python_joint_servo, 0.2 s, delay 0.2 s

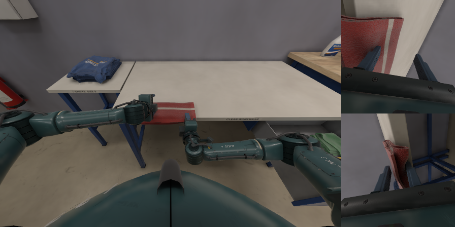R joints 54 32 -98 115 -28 -86 10, 492 -81 828, 98 1 -22, -22 1 -98, 34. L joints 69 38 -88 115 13 -70 -4, 546 90 877, 84 -13 -53, 53 0 85, 76. Torso joints 328. Base. Head 0 46. Camera 110 0 1257, 70 0 -72, 0 -100 0
right.servo_j([0.940, 0.555, -1.717, 2.005, -0.487, -1.508, 0.180])
right.gripper.move(0.034)
left.servo_j([1.201, 0.672, -1.544, 2.016, 0.223, -1.218, -0.074])
left.gripper.move(0.076)
torso.move(0.328)
base.move(0.000, 0.000, 0.000)
head.move(0.001, 0.798)

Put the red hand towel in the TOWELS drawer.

right.servo_j([0.939, 0.558, -1.716, 2.020, -0.488, -1.518, 0.173])
right.gripper.move(0.020)
left.servo_j([1.201, 0.672, -1.544, 2.015, 0.224, -1.218, -0.074])
head.move(-0.001, 0.798)
